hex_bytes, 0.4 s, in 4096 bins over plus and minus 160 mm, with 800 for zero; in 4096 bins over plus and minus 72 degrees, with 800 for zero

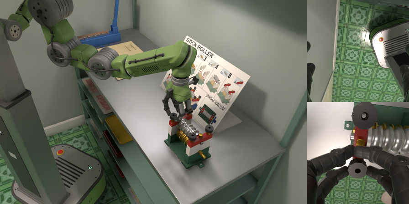R 98 651 723, 0 100 0, 61 0 -79, 0, tips 19 -9 141, 18 2 139, -18 18 145, -18 -20 146. L -585 648 1409, 0 100 0, 62 0 -78, 126, tips 18 74 147, 18 -74 147, -18 -74 147, -18 74 147. Base. Camera 809, 1 63 77, 100 -2 0

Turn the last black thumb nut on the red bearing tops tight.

804807804800800800E068007628448008CD86A8008DF87B80071B87C800800800800800800000800800800800800800800800800800800800800800800
